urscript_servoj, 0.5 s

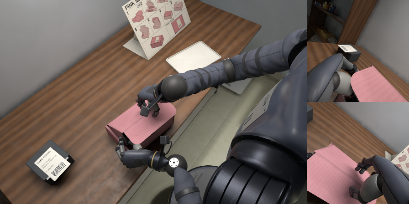R joints 37 7 -65 113 6 -111 71, 424 35 960, -7 1 -100, 99 -10 -8, 44, tips 18 24 123, 23 83 125, 7 83 125, -10 40 66, -21 39 59. L joints -21 16 -30 112 -73 -52 153, 445 169 897, 87 -31 -39, -39 -91 -14, 0, tips 15 -37 124, 24 -50 126, 6 -48 124, -10 -43 56, -22 -42 51. Torso joints 790. Base. Camera 136 355 1648, 36 -43 -83, -78 -63 -2
servoj([0.6450, 0.1216, -1.1302, 1.9711, 0.1053, -1.9394, 1.2446]) # right
rq_move(138) # right
set_thumb([0.018, 0.024, 0.123]) # right
set_index([0.023, 0.083, 0.125]) # right
set_middle([0.007, 0.083, 0.125]) # right
set_ring([-0.010, 0.040, 0.066]) # right
set_little([-0.021, 0.039, 0.059]) # right
servoj([-0.3596, 0.2841, -0.5256, 1.9611, -1.2757, -0.9060, 2.6751]) # left
rq_move(255) # left
set_thumb([0.015, -0.037, 0.124]) # left
set_index([0.024, -0.050, 0.126]) # left
set_middle([0.006, -0.048, 0.124]) # left
set_ring([-0.010, -0.043, 0.056]) # left
set_little([-0.022, -0.042, 0.051]) # left
set_torso([0.790])
set_base([0.000, 0.000, 0.0000])

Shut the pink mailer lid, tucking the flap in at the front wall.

servoj([0.6129, 0.1141, -1.1310, 1.9666, 0.0788, -1.9607, 1.2924]) # right
rq_move(106) # right
set_thumb([0.017, 0.011, 0.125]) # right
set_index([0.024, 0.084, 0.125]) # right
set_middle([0.006, 0.083, 0.125]) # right
set_little([-0.022, 0.039, 0.059]) # right
servoj([-0.3609, 0.2839, -0.5251, 1.9669, -1.2586, -0.9072, 2.6503]) # left
set_thumb([0.011, -0.078, 0.099]) # left
set_index([0.014, -0.020, 0.108]) # left
set_middle([0.005, -0.037, 0.118]) # left
set_little([-0.021, -0.041, 0.051]) # left
set_base([0.000, 0.000, 0.0001])
